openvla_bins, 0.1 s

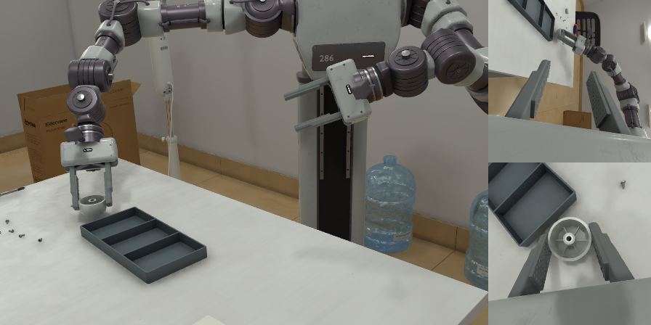R -307 88 1127, 15 92 -36, -98 11 -15, 54. L 89 -94 1048, -94 32 11, -30 -94 16, 54. Camera 488, -4 -94 -34

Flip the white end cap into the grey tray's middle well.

137 119 123 126 117 120 108 121 132 128 136 129 128 131
